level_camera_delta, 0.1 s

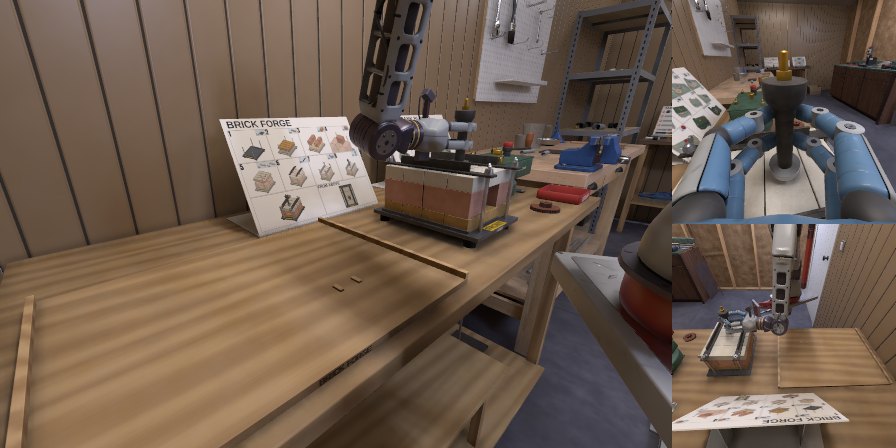R 288 50 744, 85 4 52, 52 0 -85, 19, tips 18 -17 146, 18 18 146, -18 15 146, -18 -15 146. Base. Camera 1096, 0 34 94, 100 1 0

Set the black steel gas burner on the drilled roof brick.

R500505500500500500485t500527487i500463479m500463477r500533482 B500500500
